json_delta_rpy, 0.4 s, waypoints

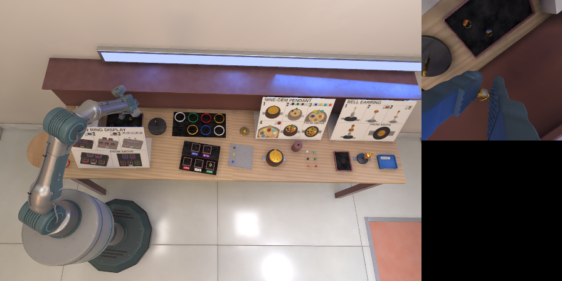R 670 -177 223, 39 17 -90, 63 67 40, 14. Base. Camera -13 -637 1630, 36 0 -93, 11 -99 4

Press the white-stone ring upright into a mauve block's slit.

{"arm": {"position": {"x": -30.4, "y": -92.6, "z": 14.9}, "rotation": {"roll": 8.7, "pitch": -0.8, "yaw": -18.3}, "grip": 0.10}, "base": {"forward": 0.0, "left": -0.1, "turn_left": 0.0}}
